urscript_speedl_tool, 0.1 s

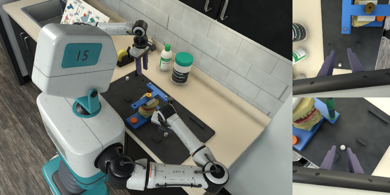R 182 1007 733, 12 93 33, 93 1 -36, 36. L 55 870 1023, 11 99 5, -60 11 -79, 40. Base. Camera 1073, 6 73 69, 100 -9 0

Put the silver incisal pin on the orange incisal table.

speedl(in_tool([0.000, 0.008, 0.009, -0.04, -0.02, 0.01]), a=5) # right
rq_move(184) # right
speedl(in_tool([-0.076, -0.072, 0.004, 0.13, 0.07, -0.65]), a=5) # left
rq_move(186) # left
set_base([0.000, 0.000, 0.00])
